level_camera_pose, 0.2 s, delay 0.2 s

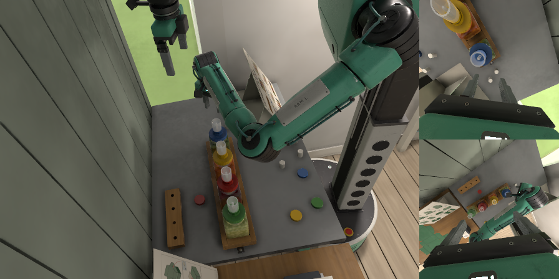R -146 450 690, 0 100 0, 23 0 97, 110. L -90 813 872, 0 100 0, -83 0 56, 48. Base. Camera 1062, -10 75 65, 99 13 0
R463612423500600500523500597110 L477703468500600500417500556048 B500500500

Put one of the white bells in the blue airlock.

L475717485500600499421500562048
